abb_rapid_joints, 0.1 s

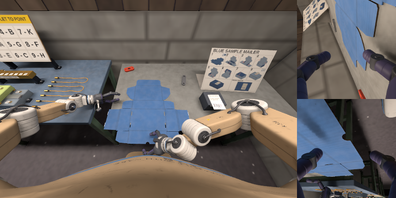R joints 55 20 -108 125 -33 -59 0, 211 3 841, 25 52 -82, -91 42 0, 73, tips 0 -45 146, 0 45 147. L joints 50 36 -94 43 8 57 49, 500 214 862, 33 -90 -27, 7 31 -95, 49, tips 0 33 146, 0 -33 147. Torso joints 553. Base. Head 0 54. Camera 91 2 1412, 58 0 -81, 0 -100 0
T_ROB_R: MoveAbsJ [55.2,20.1,-107.7,124.6,-32.7,-58.8,0.1], vmax, fine, tool0;
T_ROB_R: g_MoveTo 73.5;
T_ROB_R: Set_thumb [0.0,-45.4,146.4];
T_ROB_R: Set_index [0.0,44.7,146.6];
T_ROB_L: MoveAbsJ [50.5,36.4,-94.0,43.4,8.3,57.3,49.1], vmax, fine, tool0;
T_ROB_L: g_MoveTo 49.4;
T_ROB_L: Set_thumb [0.0,33.5,146.2];
T_ROB_L: Set_index [0.0,-32.5,146.7];
Set_torso [552.6];
Set_base [0.0,0.0,0.0];
Set_head [-0.1,54.3];

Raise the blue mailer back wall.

T_ROB_R: MoveAbsJ [53.2,18.8,-112.0,118.5,-20.8,-56.8,-9.8], vmax, fine, tool0;
T_ROB_R: g_MoveTo 73.7;
T_ROB_R: Set_index [0.0,44.8,146.5];
T_ROB_L: MoveAbsJ [48.6,34.4,-91.5,39.5,8.7,60.4,50.0], vmax, fine, tool0;
T_ROB_L: g_MoveTo 49.2;
T_ROB_L: Set_index [0.0,-32.9,146.7];
Set_base [0.0,0.1,0.0];
